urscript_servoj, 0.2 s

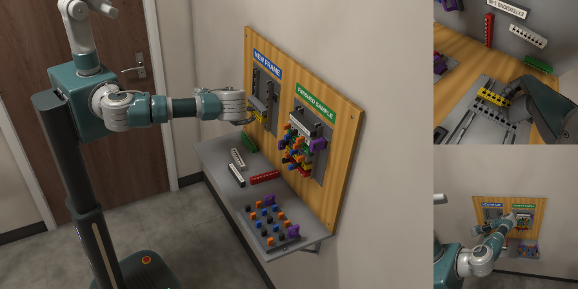R joints 87 30 -115 107 24 -99 -57, 596 -173 1116, 81 -56 18, 14 -11 -98, 14, tips 16 31 124, 24 60 125, 6 60 125, -10 43 56, -22 42 51. Torso joints 845. Base. Camera -281 -1131 1974, 46 64 -62, 80 -60 -3
servoj([1.5179, 0.5302, -2.0068, 1.8760, 0.4157, -1.7302, -1.0023])
rq_move(218)
set_thumb([0.016, 0.031, 0.124])
set_index([0.024, 0.060, 0.125])
set_middle([0.006, 0.060, 0.125])
set_ring([-0.010, 0.043, 0.056])
set_little([-0.022, 0.042, 0.051])
set_torso([0.845])
set_base([0.000, 0.000, 0.0000])

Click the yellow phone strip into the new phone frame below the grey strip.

servoj([1.5213, 0.5331, -2.0068, 1.8412, 0.4109, -1.6994, -1.0199])
rq_move(254)
set_thumb([0.021, 0.077, 0.097])
set_index([0.019, 0.035, 0.114])
set_middle([0.004, 0.037, 0.112])
set_ring([-0.010, 0.043, 0.057])
set_little([-0.021, 0.041, 0.051])
set_base([0.000, 0.000, -0.0001])
